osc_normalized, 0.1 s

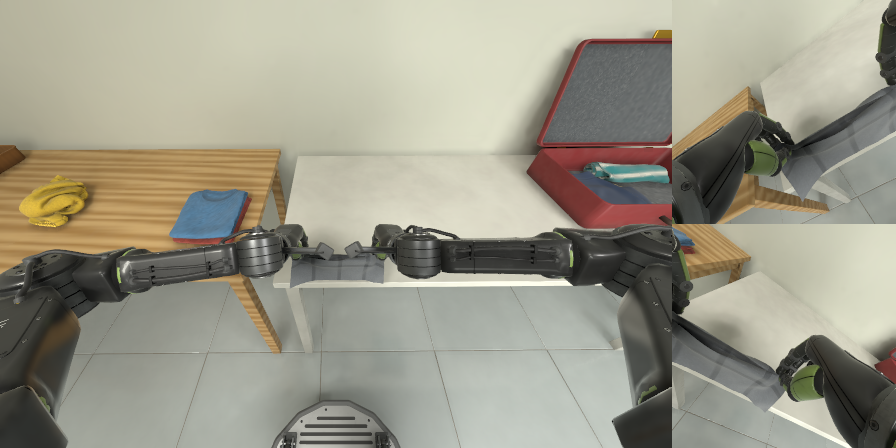R 466 -104 136, 14 8 -99, 99 -1 14, 0, tips 12 49 120, 20 58 125, 4 59 125, -12 52 121, -28 54 109. L 465 92 136, 13 -7 -99, -99 2 -13, 0, tips 18 -50 120, 26 -61 126, 4 -56 123, -12 -54 121, -28 -56 109. Base. Head 0 46. Camera 104 0 625, 69 0 -72, 0 -100 0

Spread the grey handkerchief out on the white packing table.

[-0.030, -0.001, -0.034, 0.000, 0.007, 0.006, 1.00, 0.000, 0.000, 0.000, 0.000, 0.000, 0.000, 0.000, 0.000, 0.000, 0.000, 0.000, 0.000, 0.000, 0.000, 0.000, -0.036, 0.001, -0.034, -0.007, 0.006, 0.007, 1.00, 0.000, 0.000, 0.000, 0.000, 0.000, 0.000, 0.000, 0.000, 0.000, 0.000, 0.000, 0.000, 0.000, 0.000, 0.000, 0.000, 0.000, 0.000, 0.000, 0.000]
